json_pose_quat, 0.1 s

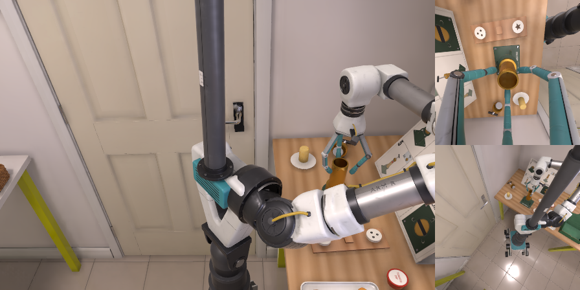R 377 -92 197, 0 1 -100, -31 95 1, 57, tips 0 -35 199, 30 18 199, -31 18 199. Base. Camera -338 -556 985, 40 65 -65, 81 -58 -7
{"arm": {"position": [0.377, -0.092, 0.197], "rotation": [0.001, 0.156, -0.988, -0.004], "gripper": 0.057, "thumb": [0.000, -0.035, 0.199], "index": [0.030, 0.018, 0.199], "middle": [-0.031, 0.018, 0.199]}, "base": [0.000, 0.000, 0.000]}

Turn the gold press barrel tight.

{"arm": {"position": [0.378, -0.091, 0.197], "rotation": [0.000, 0.461, -0.888, 0.000], "gripper": 0.058, "index": [0.031, 0.018, 0.199], "middle": [-0.030, 0.018, 0.199]}}
